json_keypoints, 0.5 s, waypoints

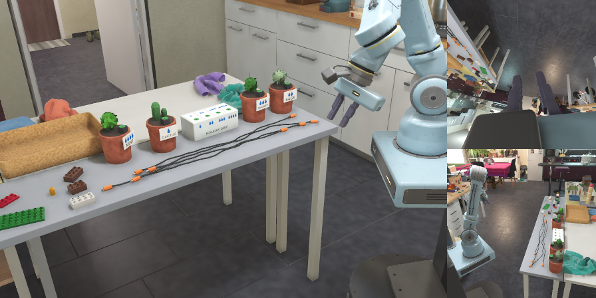R 374 287 1069, 43 8 -90, -74 61 -29, 22. Base. Camera 536 1239 1484, 8 -88 -46, -100 -7 -4
{"arm": {"points": [322.7, 277.6, 1177.3, 389.4, 274.8, 1075.4, 358.7, 300.2, 1063.1]}, "base": [0.0, 0.0, 0.000]}

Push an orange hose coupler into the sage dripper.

{"arm": {"points": [416.7, 169.3, 1162.3, 473.1, 136.4, 1059.4, 460.6, 174.8, 1048.8]}, "base": [0.0, -0.1, 0.000]}
